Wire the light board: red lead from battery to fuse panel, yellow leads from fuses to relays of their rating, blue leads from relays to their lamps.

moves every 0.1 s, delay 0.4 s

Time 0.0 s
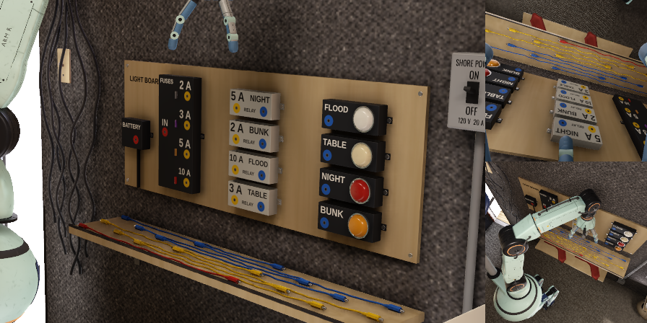C510 R483512664500600500447500585142t500418647i571541647m429541647e399468654

hold
B499498500
B495493500
B489486500
B484479500
B479473500
B476469500
B475467500
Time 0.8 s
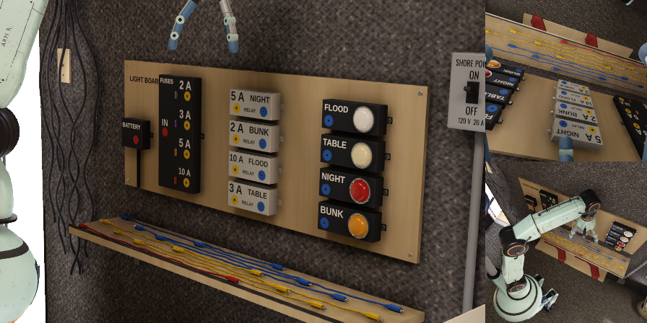C510 R483512663500600500447500585142t500418647i571541647m429541647e399468652

B474466500
B474467500
B477469500
B480473500
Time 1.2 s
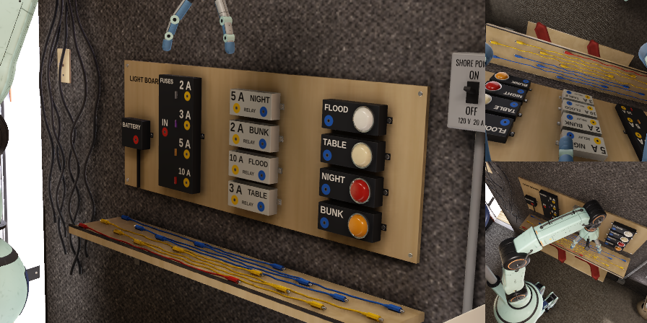C510 R481512647500600500447500585142t500418647i571541647m429541647e398468639

B483478500
B488484500
B493491500
hold
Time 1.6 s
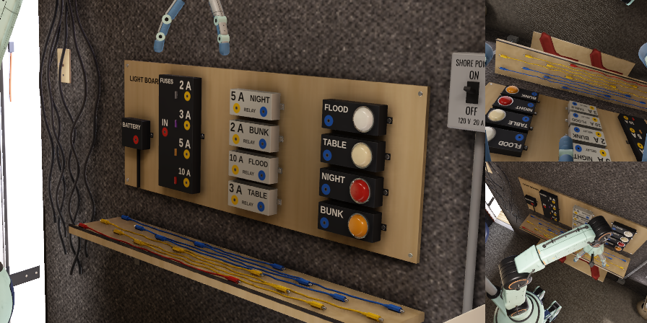C510 R479512629500600500447500585142t500418647i571541647m429541647e396468621

hold
hold
hold
hold
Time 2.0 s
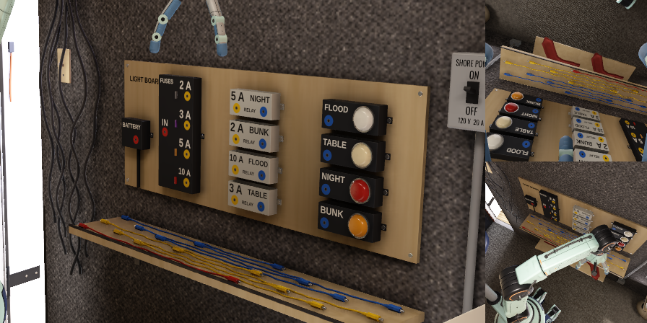C510 R479512621500600500447500585142t500418647i571541647m429541647e395468612

R496507509499502501500t500509500i492495500m508495500
R491514519498505502500t500512500i490494500m510494500
R488519527498508503500t500511500i490495500m510495500
R486523530497509503500t500508499i491495499m509495499
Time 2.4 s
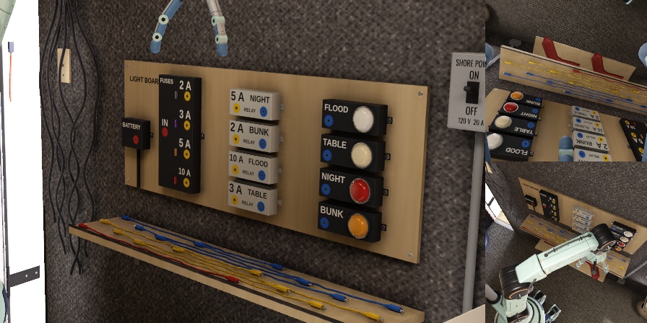C510 R479512622500600500447500585142t500418647i571541647m429541647e395468612

R485525533497511504500t500506500i491495500m509495500
R483526535497513505500t500505500i491494500m509494500
R484527536496514506500t500506500i490494500m510494500
R484528536495515506500t500507500i490494500m510494500
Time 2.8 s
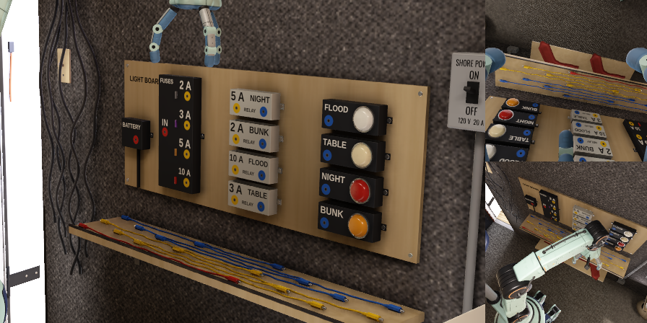C510 R475518631497600497454501589123t500430647i560535647m440535647e394468613

R484527536495516506500t500508500i490495500m510495500
R484527536496517506500t500508500i490494500m510494500
R484527536496518507500t500508500i490494500m510494500
R484527535495518507500t500508500i490494500m510494500
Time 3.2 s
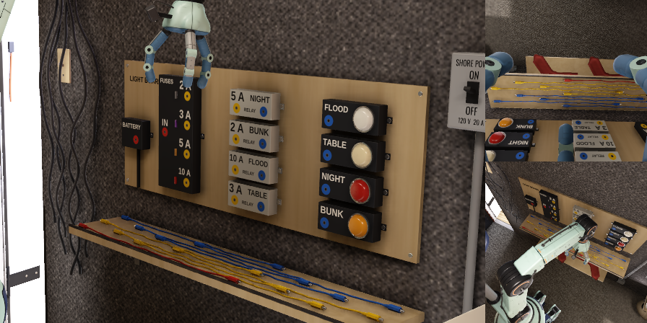C510 R467530645489599492472504596101t500438647i549528647m451528647e394468616

R484528536494519507500t500509500i489494500m511494500
R484528536495520507500t500511500i489494500m511494500
R485527535495520508500t500512500i489494500m511494500
R485527535494521508500t500512500i489494500m511494500
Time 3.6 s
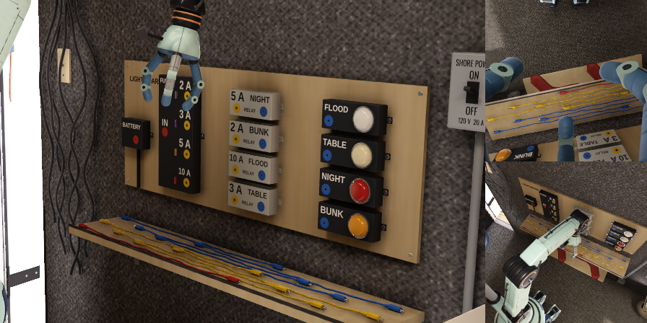C510 R460541661477597489497511599077t500447647i537521647m463521647e400471622

R485528535494521508500t500512500i489493500m511493500
R484527534494521508500t500513500i489494500m511494500
R484527534494521508500t500513500i495497500m505497500
R485527534494522508500t500513499i496497499m504498499
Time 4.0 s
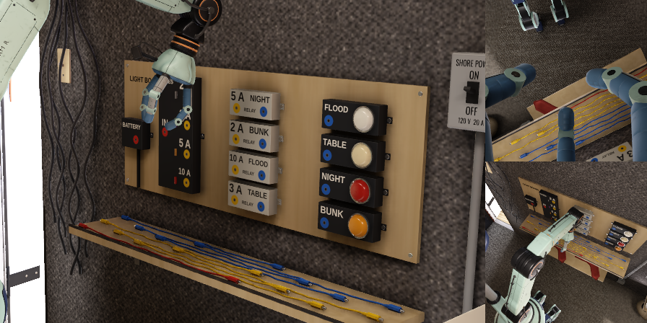C510 R452553676463592489524521595049t500460647i525515647m475515647e407477630

R485527534495522508500t500505500i497498499m503498499
R485527533495521507500t500510495i484491491m516491491
R484526533494521508500t500504500i499500500m501499500
R484526533494522508500t500509496i490494494m510494494
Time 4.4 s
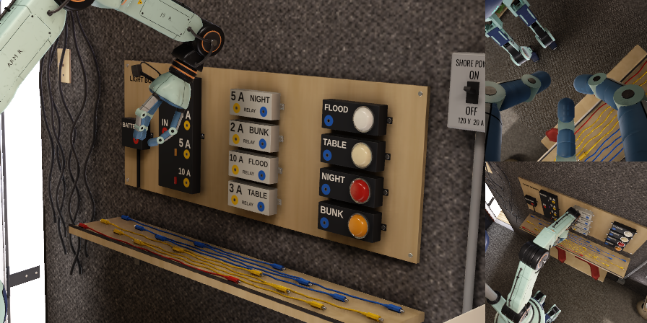C510 R445565691450586493549535580023t500476647i515509647m485509647e414484639

R485527533494522507500t500517492i481489486m519489486
R485527533494522508500t500500501i499500500m501500500
R485526533494521508500t500505498i491497495m509497495
R484527533494521507500t500495503i508506504m492506504
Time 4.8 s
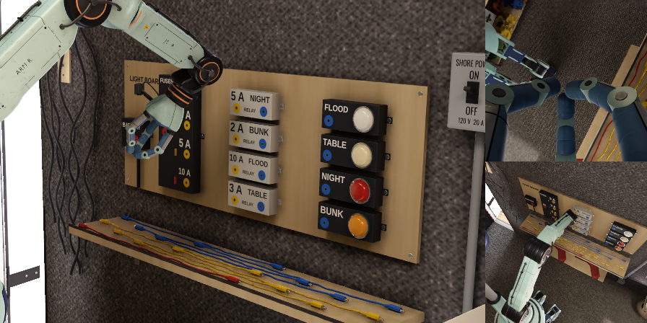C510 R437576706439579502566549558006t500485645i508504644m492504644e419492647

R483528534495521507500t500496503
R484528534495521507500
R484527534494521507500
R484527534494520507500i501501501m499501501
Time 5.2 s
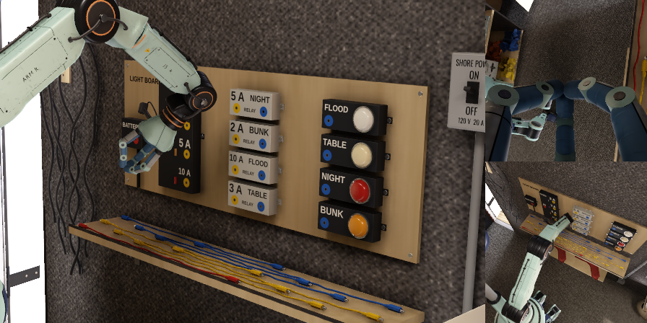C510 R430587721433573515573561529000t500490644i506502643m494502643e421500654

R483527534495519506500
R483528534495519506500
R483528534496518506500
R483527534496518506500
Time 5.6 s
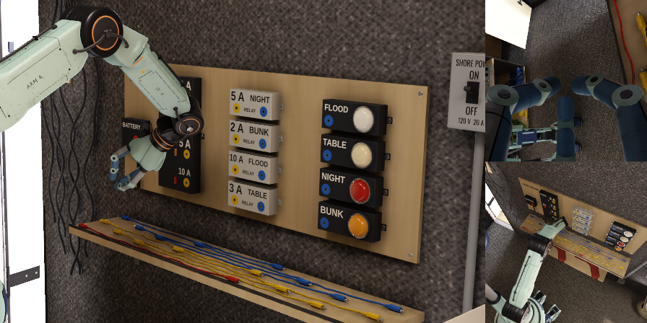C510 R423599736432568529571571500014t500485647i513507646m487507646e422507661

R483527534496517505500
R483528534496516505500
R482528534496514505500
R482527534497513504500
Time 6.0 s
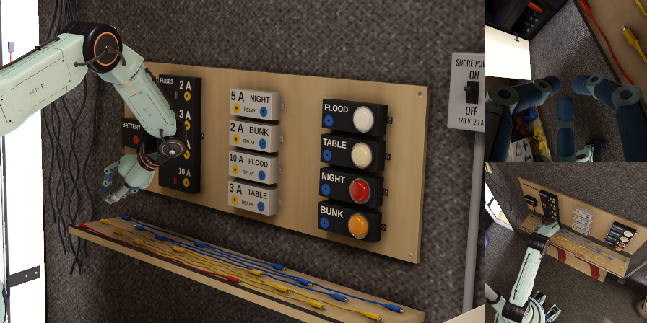C510 R415611751435564541560577477014t500485647i513507647m487507647e420515668

R484525531497512503500
R486522526498510502500
R488517520499507501500
R490514515499505501500
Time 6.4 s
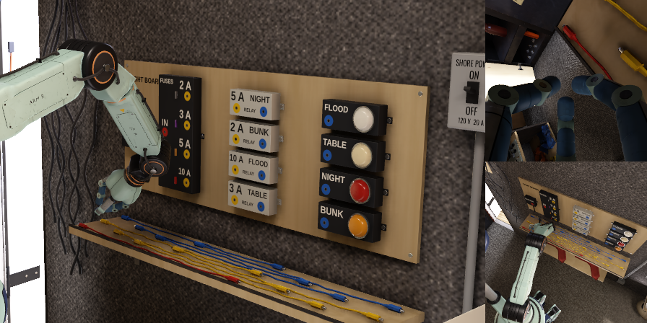C510 R407623766440562550546579459014t500485647i513507647m487507647e417525676

R494507509
hold
hold
hold
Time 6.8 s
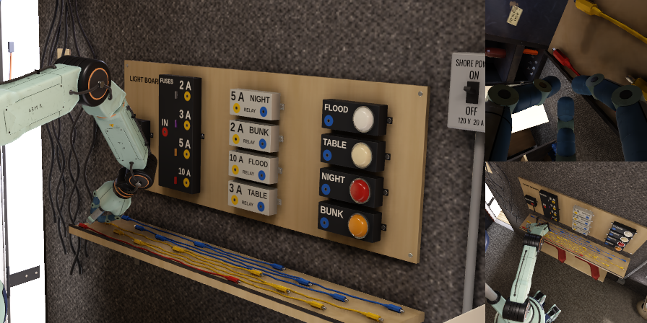C510 R401632776444562556538578451014t500485647i513507647m487507647e412534682

R500500500
R499501501
R495502506
R491504511
R489505513
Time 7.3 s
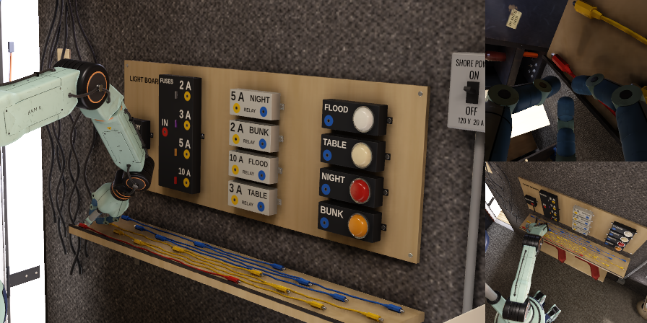C510 R400633778445562556537578450014t500485647i513507647m487507647e411536683

R489506512
R492508510
R495511506
R498510503
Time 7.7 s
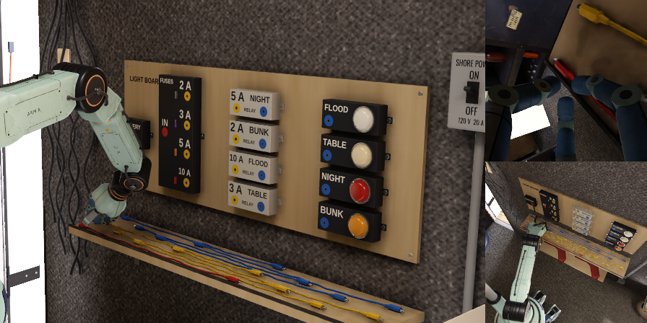C510 R397634781445562556537578450014t500485647i513507647m487507647e410538684

R501508502
R505506504
R508504507
R510503509m501506501
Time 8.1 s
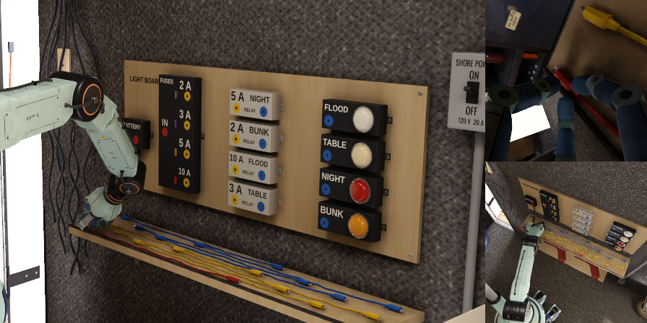C510 R394638785445562556537578450014t500485647i513507647m487506646e407543687

R510501507
R507500500i501502501m501506501
R504499492i502502501m500505501
R502499492i502503501
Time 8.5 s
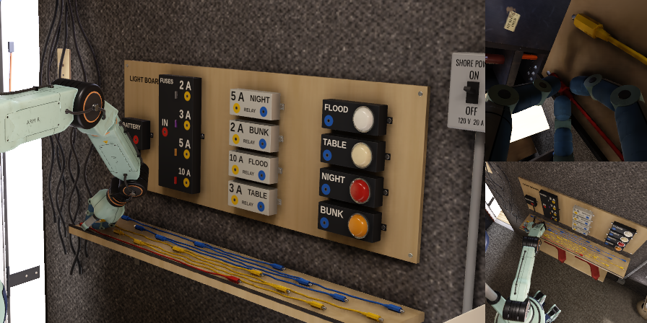C510 R396639787445562556537578450012t500485647i512506646m486503646e408547687

hold
Ri500501500
Rm497503502
Rt500506500i496498500m502499501
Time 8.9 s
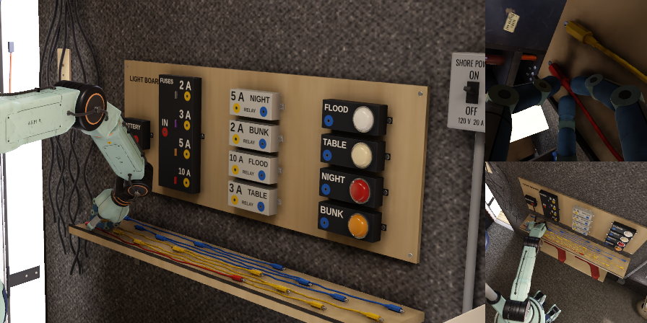C510 R399639786445562556537578450013t500485647i513507647m489507646e409548687

R500502501m502498501
R499503502t500506500i495498500m504497500
R499504502t500506500i495498500m504497500
R500505501t500506499i496498500m505497499
Rt500506499i496499500m505497499
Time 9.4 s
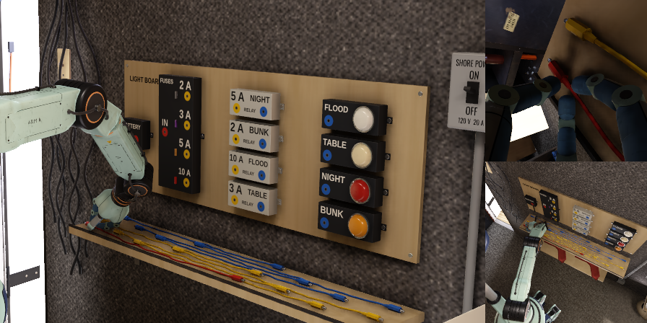C510 R399639786445562556537578450012t500486647i513507647m489507646e409547686

Rt500507499i495499500m506497499
Rt500508499m507498499
Rt500503498i494499500m507497499
Rt500507496i494499497m507498496
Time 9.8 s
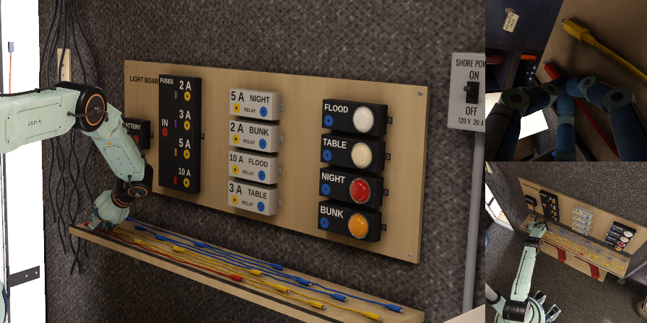C510 R399640786445562556537578450001t500492648i508503646m492504647e409549687

R499502500t500511494i489496494m512495493
R499497500t500512495
R500490500
R503480497
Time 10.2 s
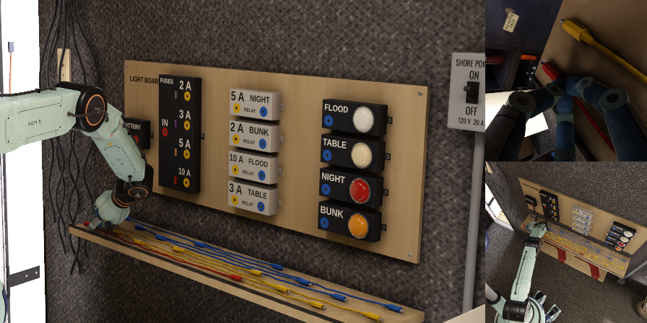C510 R399640786445562556537579450000t500494649i508502648m493502649e409549687

R506475494
R505483495i488494494
R502494498
hold
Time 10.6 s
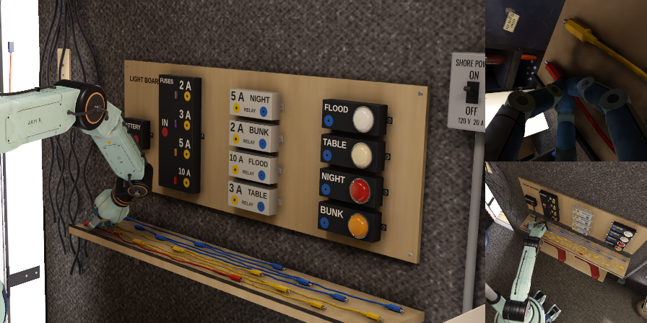C510 R399638786445562556537578450000t500495648i508503648m493504649e409547686

hold
hold
hold
hold
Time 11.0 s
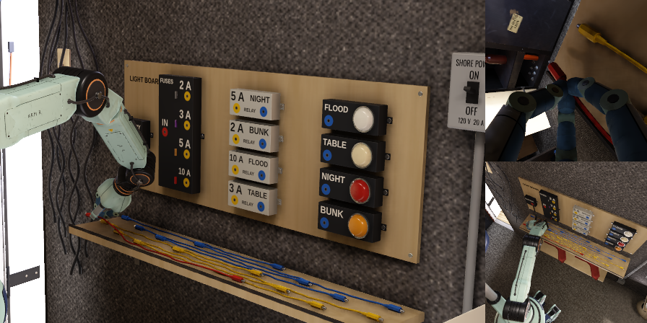C510 R401631784445562556537578450000t500495648i508504648m493504649e410540685

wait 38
R500485496496509499500t500514493i484491490m517490490
R500469492493517498500t500526482i469482474m532481473
R499462489492521497500t500538468i457476451m543474450
R497466490492523496500t500542460i454474439m546473438
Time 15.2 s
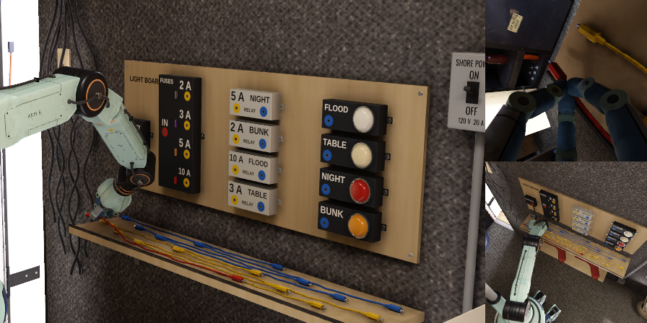C510 R401631784445562556537578450000t500495648i507504648m493504649e410540685

R496469492493524495500
R495470492495524494500
R495471493497524494500
R496471494498525494500
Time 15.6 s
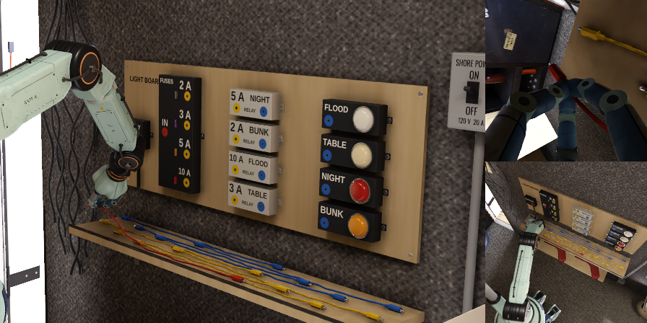C510 R401621781459567561527573438000t500497648i506504648m495505648e406523681

R496474494499523495500
R496475495501522495500
R498476497503522494500
R499474498505523494500
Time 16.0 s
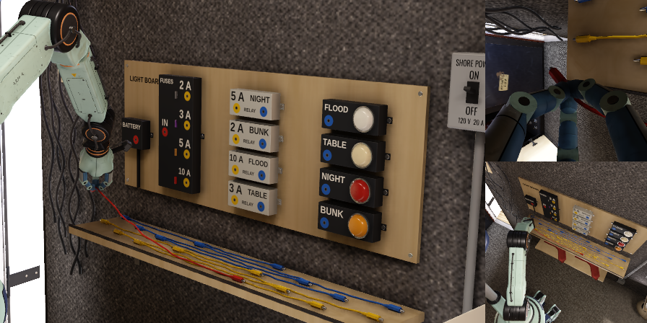C510 R400608778487574566507567426000t500498647i506505648m495506648e396503674

R500472501507524494500
R503472503507524495500
R508475508508523495500
R513479513510523495500
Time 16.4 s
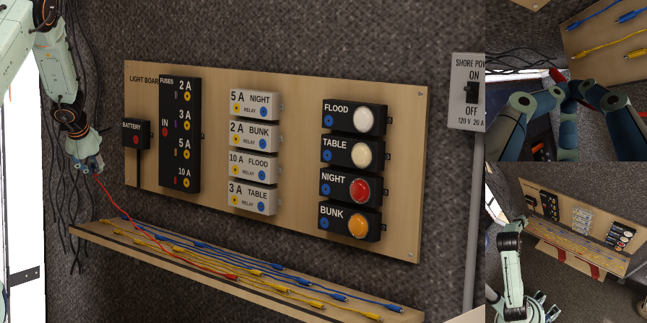C510 R400597776516573567487569428000t500498647i506505648m495506648e387494669

R515486516510520496500
R516493517509517497500
R512497512506511498500
R505499505
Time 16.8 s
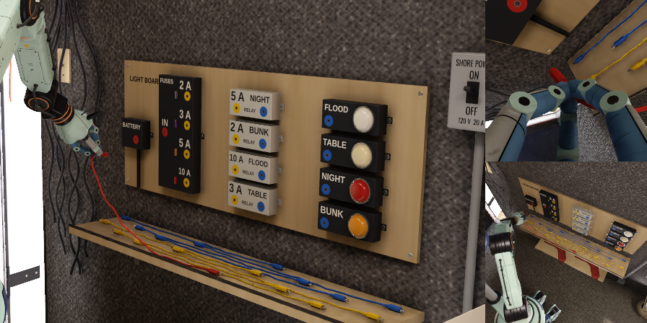C510 R403585777544563564469577444000t500498647i506505648m495506648e380492669

hold
hold
hold
hold
